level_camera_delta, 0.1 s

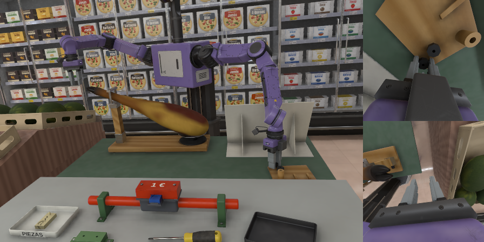R -604 210 1588, 0 100 -1, -98 0 18, 33. L 346 561 1108, 0 100 0, -80 0 -60, 26. Base. Camera 1383, -3 29 96, 100 9 0

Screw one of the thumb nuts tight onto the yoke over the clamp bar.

R500500500 L498483500500500500474
